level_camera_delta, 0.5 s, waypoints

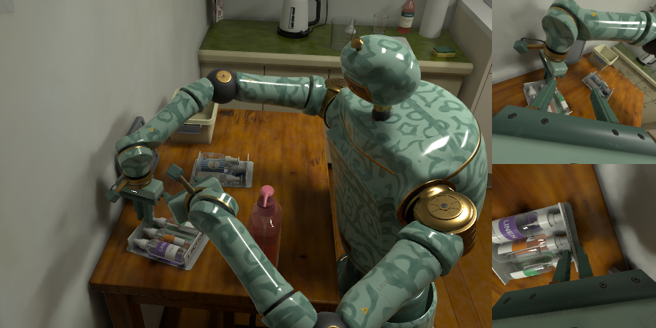R -256 810 833, 0 100 0, -94 0 35, 14. L -133 641 747, -39 43 81, 83 -21 51, 65. Base. Camera 1618, 1 60 80, 100 -1 0

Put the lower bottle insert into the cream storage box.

R500518500500500500500 B500500500
